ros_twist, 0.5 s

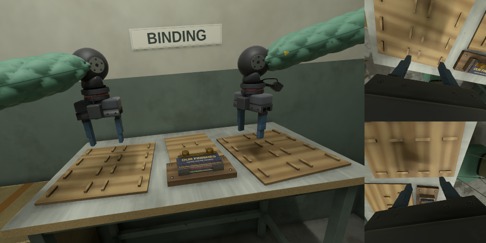R 607 -234 119, 0 0 -100, -100 -6 0, 70. L 724 195 142, 0 0 -100, -25 -97 0, 70. Camera 201 147 331, 89 -33 -30, -37 -93 -7

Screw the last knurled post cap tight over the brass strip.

right_twist: {linear: {x: -0.040, y: -0.152, z: 0.037}, angular: {x: 0.00, y: 0.00, z: 0.14}}
right_gripper: {position: 0.070}
left_twist: {linear: {x: -0.001, y: -0.002, z: 0.001}, angular: {x: 0.00, y: 0.00, z: 0.00}}
left_gripper: {position: 0.070}
